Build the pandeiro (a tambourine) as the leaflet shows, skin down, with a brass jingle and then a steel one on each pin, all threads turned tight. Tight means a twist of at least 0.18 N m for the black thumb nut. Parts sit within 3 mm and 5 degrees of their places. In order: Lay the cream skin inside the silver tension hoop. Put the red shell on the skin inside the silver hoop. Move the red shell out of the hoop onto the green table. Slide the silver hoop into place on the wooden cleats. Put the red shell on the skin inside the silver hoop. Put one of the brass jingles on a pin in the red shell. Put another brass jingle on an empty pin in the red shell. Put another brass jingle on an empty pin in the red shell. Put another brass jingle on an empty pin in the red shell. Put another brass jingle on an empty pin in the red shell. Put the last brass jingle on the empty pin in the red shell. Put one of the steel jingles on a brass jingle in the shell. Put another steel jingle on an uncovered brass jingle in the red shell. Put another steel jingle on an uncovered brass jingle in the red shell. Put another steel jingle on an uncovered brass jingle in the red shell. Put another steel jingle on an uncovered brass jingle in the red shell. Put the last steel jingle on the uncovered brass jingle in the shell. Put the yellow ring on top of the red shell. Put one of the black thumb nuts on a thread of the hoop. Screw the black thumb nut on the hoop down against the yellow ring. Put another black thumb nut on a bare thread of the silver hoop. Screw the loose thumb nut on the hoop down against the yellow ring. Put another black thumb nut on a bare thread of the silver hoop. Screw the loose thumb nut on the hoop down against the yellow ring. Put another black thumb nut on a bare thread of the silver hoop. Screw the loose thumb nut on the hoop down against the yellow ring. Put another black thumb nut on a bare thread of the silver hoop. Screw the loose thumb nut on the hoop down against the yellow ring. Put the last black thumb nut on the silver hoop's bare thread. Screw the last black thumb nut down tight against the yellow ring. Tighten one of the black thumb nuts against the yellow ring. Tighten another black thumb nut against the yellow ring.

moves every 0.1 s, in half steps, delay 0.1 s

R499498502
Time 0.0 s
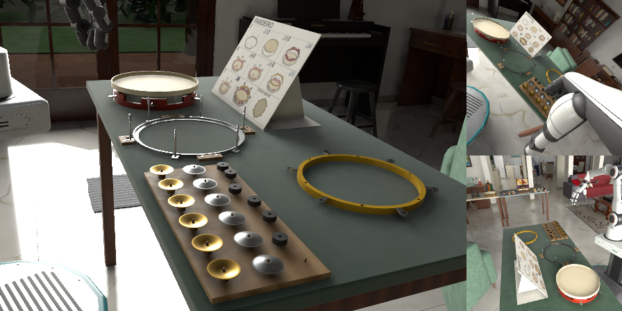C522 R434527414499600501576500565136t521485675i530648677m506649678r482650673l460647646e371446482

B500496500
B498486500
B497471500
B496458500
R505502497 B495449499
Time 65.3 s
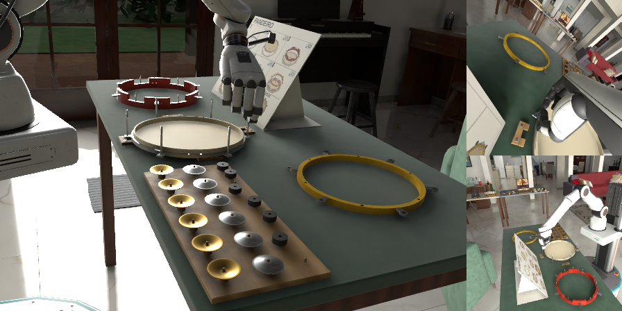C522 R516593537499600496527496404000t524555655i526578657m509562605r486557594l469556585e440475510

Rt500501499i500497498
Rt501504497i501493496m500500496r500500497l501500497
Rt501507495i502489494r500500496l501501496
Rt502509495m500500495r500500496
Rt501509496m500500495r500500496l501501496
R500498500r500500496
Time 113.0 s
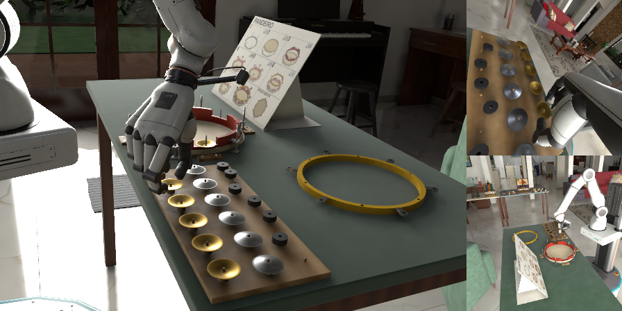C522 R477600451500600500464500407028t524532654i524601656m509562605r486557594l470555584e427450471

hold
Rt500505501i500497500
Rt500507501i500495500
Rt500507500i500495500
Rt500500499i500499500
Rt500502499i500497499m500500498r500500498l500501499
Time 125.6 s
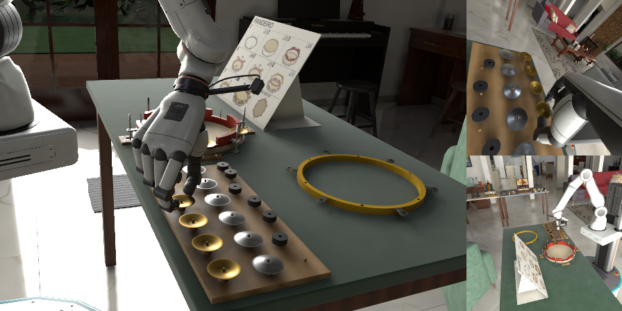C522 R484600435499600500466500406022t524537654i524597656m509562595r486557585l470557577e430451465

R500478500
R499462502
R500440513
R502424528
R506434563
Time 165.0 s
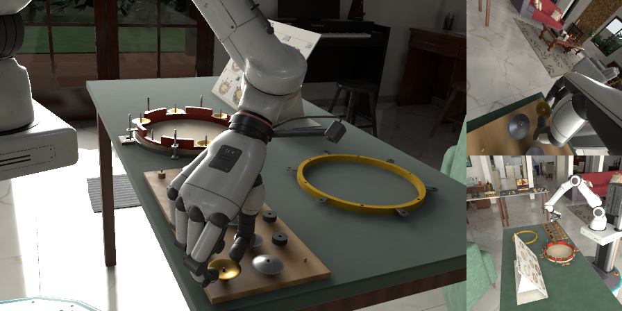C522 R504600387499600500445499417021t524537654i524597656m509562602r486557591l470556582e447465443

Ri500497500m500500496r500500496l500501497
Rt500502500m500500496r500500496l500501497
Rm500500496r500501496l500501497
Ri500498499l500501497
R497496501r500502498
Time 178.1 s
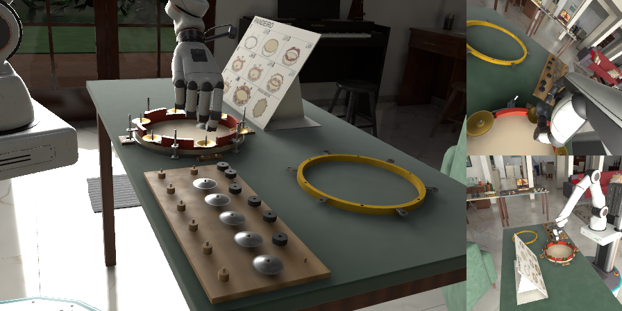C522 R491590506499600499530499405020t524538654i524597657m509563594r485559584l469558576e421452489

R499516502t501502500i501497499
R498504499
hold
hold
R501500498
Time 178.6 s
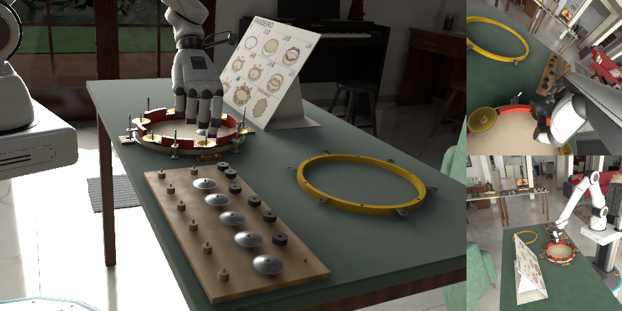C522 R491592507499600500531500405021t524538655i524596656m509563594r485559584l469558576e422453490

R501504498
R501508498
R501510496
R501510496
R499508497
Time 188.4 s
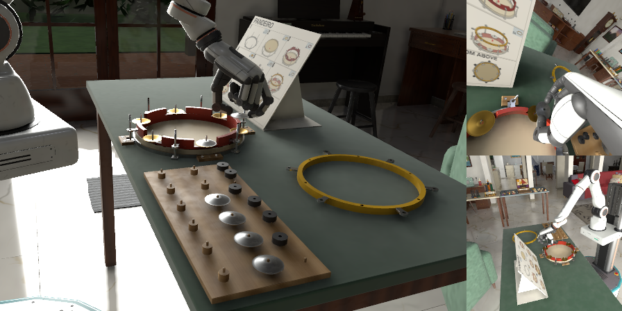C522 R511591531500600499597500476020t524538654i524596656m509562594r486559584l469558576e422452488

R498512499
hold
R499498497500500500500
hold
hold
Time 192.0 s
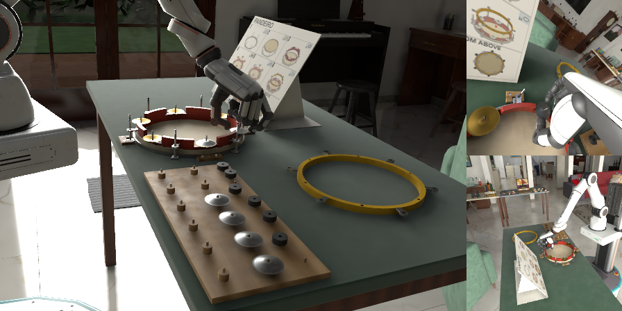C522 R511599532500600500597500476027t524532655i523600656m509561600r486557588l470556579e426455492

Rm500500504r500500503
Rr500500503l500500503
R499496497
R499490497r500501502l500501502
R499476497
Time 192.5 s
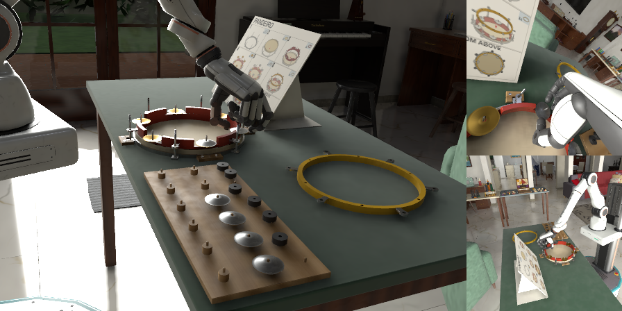C522 R511598532500600500597500476028t523532655i523601656m509561605r486556592l470555583e426455491

R500458494r499501501
R499438483500504500500
R499430464500512500500
R497442430500524500500
R496462398499536502500
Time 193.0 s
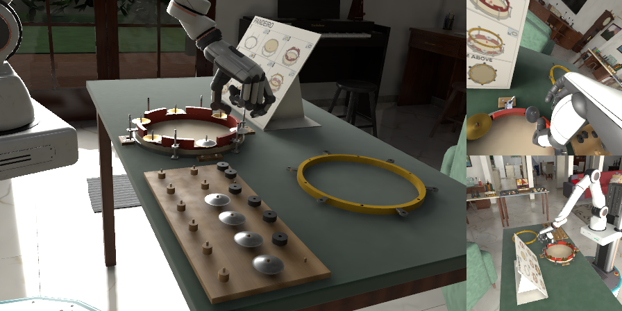C522 R511584526501600500595499470028t523532655i523601656m509561605r486557593l470555584e417449483

R495480381499544502500
R494494379499550502500
R494500377497556501500
R495502375497560501500
R496502377497560501500
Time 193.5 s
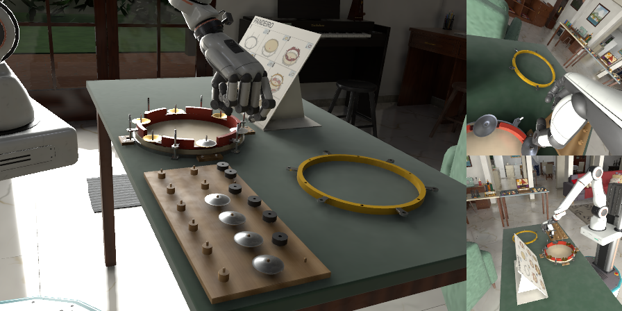C522 R510580494500600501572501431028t523532655i523601656m509561605r486557593l470555584e415447475

R497500375496562501500
R497500375496564501500
R494502377496562501500
R494502379496560501500
R494502377497556501500
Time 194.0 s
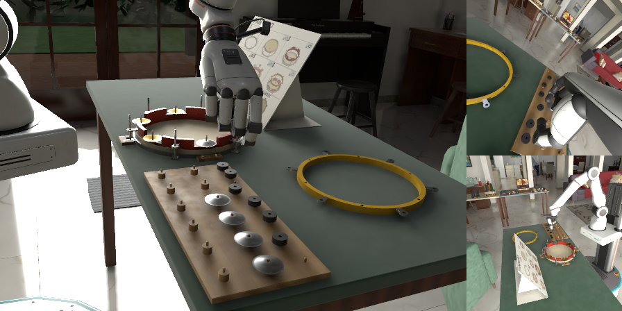C522 R509580461500600501522501402028t523532655i523601656m509561605r486557593l470555584e422448470

R496502377497550501500
R494510383496544501500
R496526398496536501500
R497544422496526501500
R496556451496514499500
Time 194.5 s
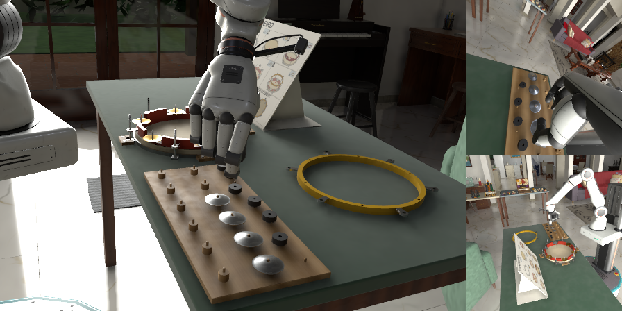C522 R508584431499600501481501402028t523532655i523601656m509561605r486557593l470555584e432453462

R498558474
R497548489
R497532497
R498516499
hold
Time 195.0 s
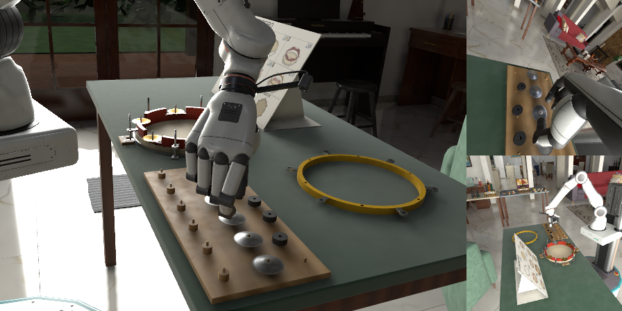C522 R507597426500600500477500403028t523532655i523601656m509561605r486557593l470555584e439457461

hold
hold
R497498501
hold
R497498501
R497498501
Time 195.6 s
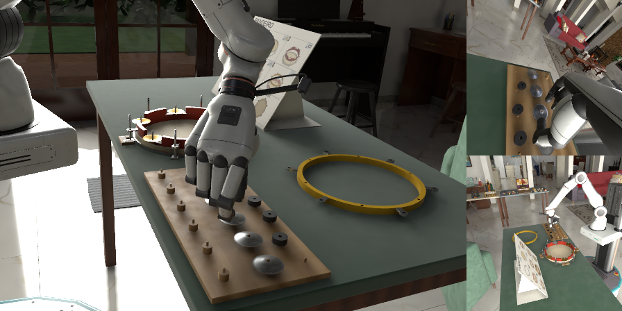C522 R507597426500600500478500403028t523532655i523601656m509561605r486557593l470555584e439457461

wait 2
R498506499
R498512499500502500500
R499516502501502503500
R499518502
R498516499
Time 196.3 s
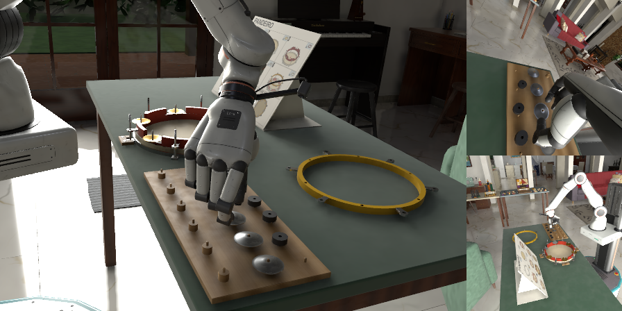C522 R507600426499600500477500403028t523532655i523601656m509561605r486557593l470555584e442459461

R498508499
R498502499
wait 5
R500498500
hold
hold
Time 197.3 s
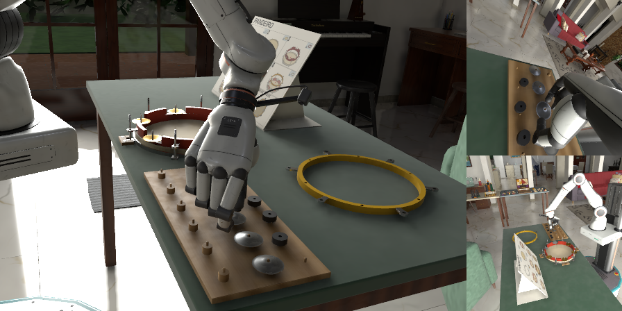C522 R507602426499600500477500403028t523532655i523601656m509561605r486557593l470555584e443459461

hold
Rt501508500i501495500
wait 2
Rt500499500i499500500
Rt500500499i500498499m500500498r500500498l501500498
Rm500500495r500500496l501501496
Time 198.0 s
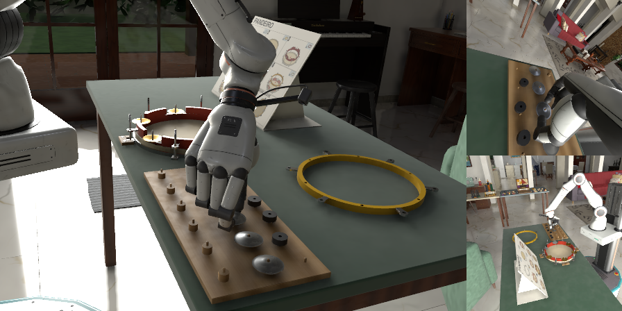C522 R507602426499600500477500403021t524537655i524597656m509561605r486557593l470555584e443459461

Rt500502499i501497499r500500496
Rm500500495r500500496l501501496
Ri500497500m500500496r500501496l500501497
Rm500500496r500501496l500501497
Rm500501497r500501497l500501497
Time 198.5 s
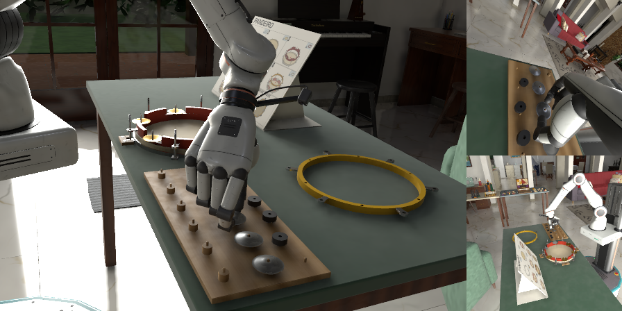C522 R507602426499600500477500403020t524537654i524597656m509561598r486558587l470557578e443459461

Rm500501497r500501497
R497496501
R497484501
R500470500
R499450504
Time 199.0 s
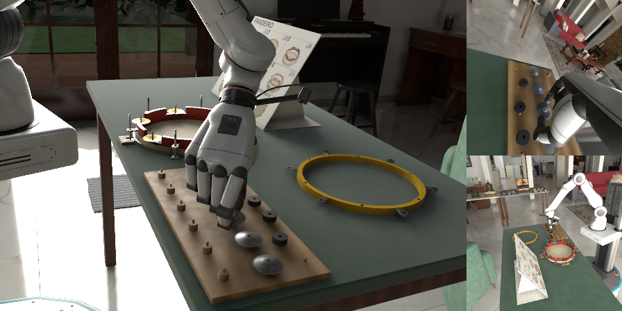C522 R507599426499600500477500403021t524537654i524596656m509562594r486559584l469558576e441458461

R499428510
R496422534
R493432569500502500500
R492454600
R490480618499504502500
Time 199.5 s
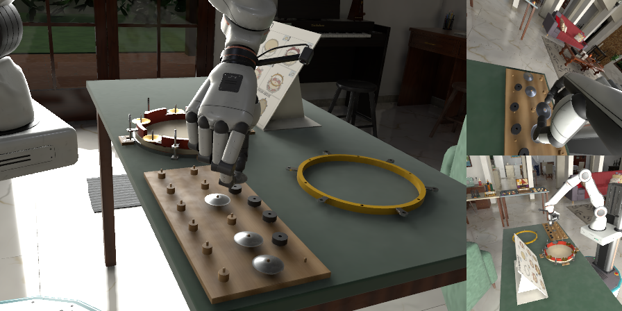C522 R507582437500600500476500403021t524537654i524596656m509562594r486559584l469558576e430451466

R491496625
R491500623502504501500
R491502625
R491502625504504501500
R489502622504504501500
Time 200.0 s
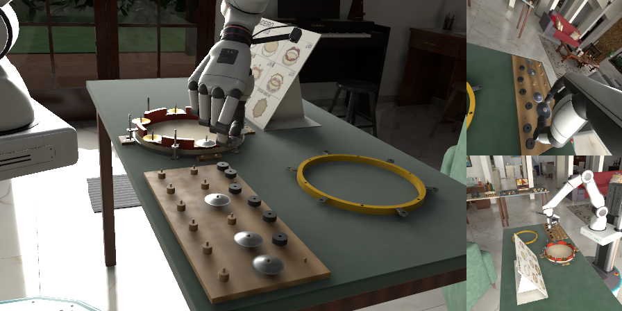C522 R504580470500600498473498404021t524537654i524596656m509562594r486559584l469558576e432454478

R489500622502504501500
R491500625502504501500
R491500625504504501500
R489502622504504501500t500503500i500497499r500501500
R490502620
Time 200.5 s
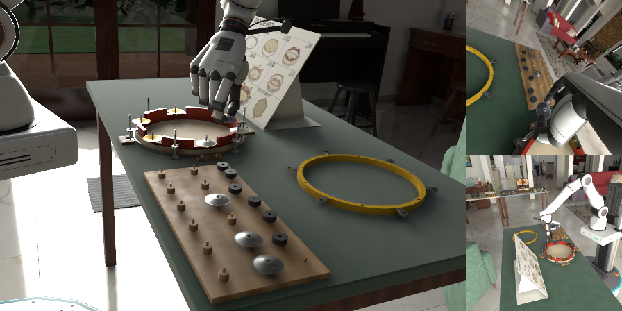C522 R502580504499600498468498405021t524537654i524596656m509562594r486559584l469558576e436461493

R492500621504502499500
R491500625504504499500
R489502622502504501500
R491502623502502501500
R491506617504502499500
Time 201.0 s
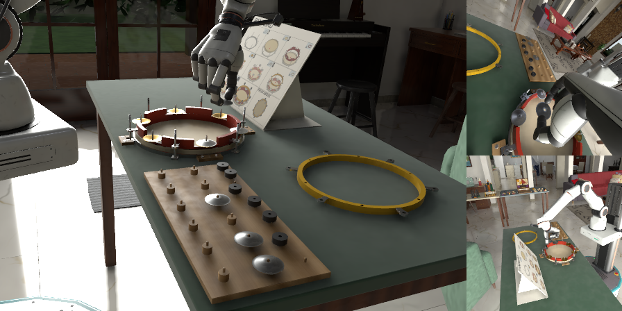C522 R500580538499600498465498406021t524537655i524596656m509562594r486559584l469558576e439474510

R491514604504502499500
R493526582
R496540560
R498546533
R500542515
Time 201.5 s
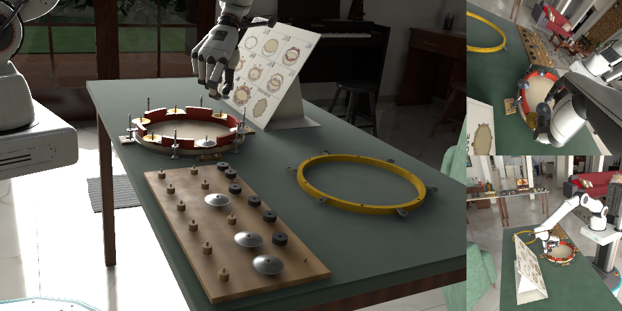C522 R498587561499600498464498407021t524537655i524596656m509562594r486559584l469558576e442490522

R501526503
R500510500
R501500498
hold
hold
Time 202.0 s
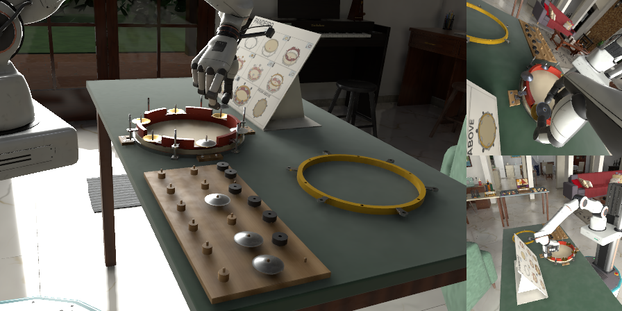C522 R498592563500600499464499407021t524537655i524596656m509562594r486559584l469558576e442491522

hold
hold
R501498496
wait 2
R499500497
hold
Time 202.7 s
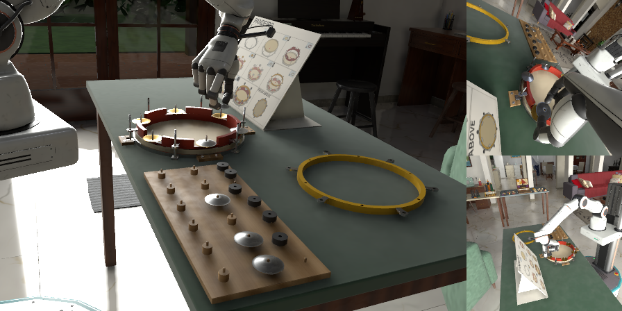C522 R498592563500600500464500407021t524537655i524596656m509562594r486559584l469558576e442491522

hold
R499502497
R499508497
R499510497
R499508497
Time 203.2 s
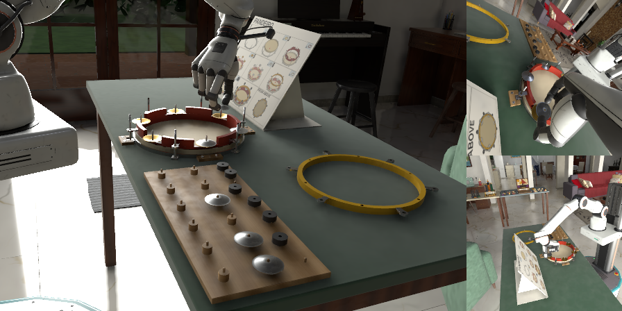C522 R498594562500600500464499407021t524537655i524596656m509562594r486559584l469558576e442492523

R499508497
R499508497
R501506498
R501506498
R501508498
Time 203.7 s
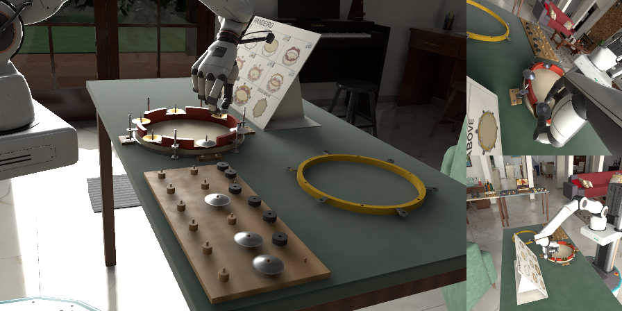C522 R498596562499600500464499407021t524537655i524596656m509562594r486559584l469558576e443493523

R499508497
R499508497
R498506499
hold
R499498497
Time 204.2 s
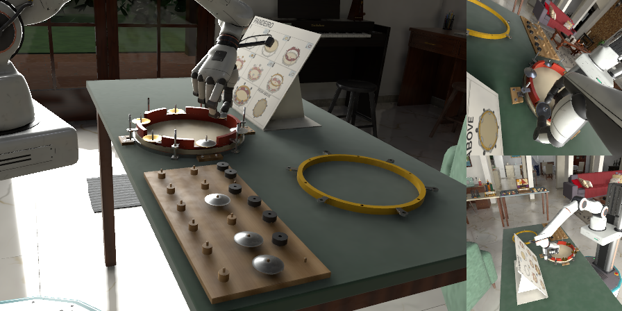C522 R498599562500600500464499407021t524537655i524596656m509562594r486559584l469558576e443494523

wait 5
Rt500502499
Rt500501500i500499500
Rt500499500i500501500
hold
Rt500497500i500503500
Rt500497500i500503500
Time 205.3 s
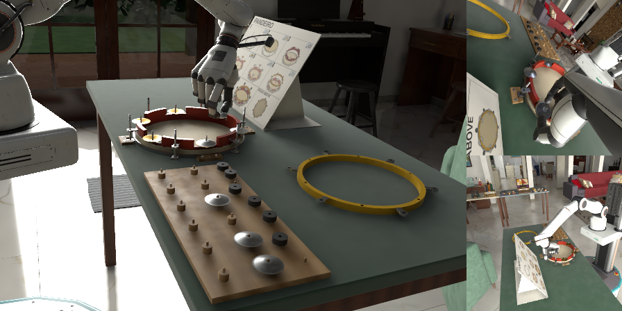C522 R498599562500600500464499407022t524536655i524597656m509562594r486559584l469558576e443494523

Rt499496500i499504500m500500501
Rm500499505r500498504l500498503
Rm500499508r500497505l501497504
Rm500500508r500497505l501498504
Rm500500506r500499504l501499504
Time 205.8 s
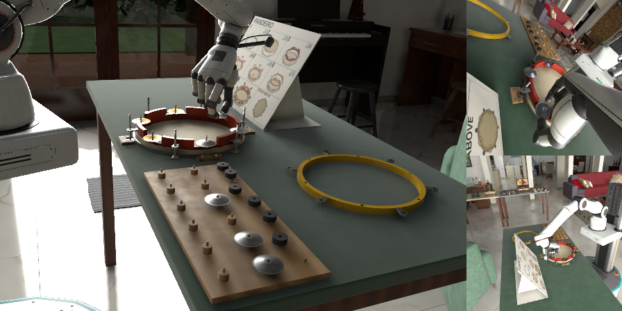C522 R498599562500600500464499407028t523532655i523601656m509561602r486556588l470555580e443494523

R501496498r500500503
R501494498m500500502r500500503l500500503
R499480497r500501502
R499464496r500501502l500501502
R500442485
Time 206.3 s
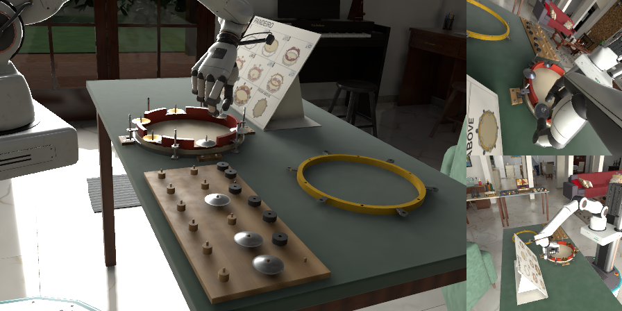C522 R498595562500600500464500407028t523532655i523601656m509562605r486557593l470555584e442492522

R501430471
R501436437500496500500
R501454404499492502500
R500476385497492501500
R503490377498490499500
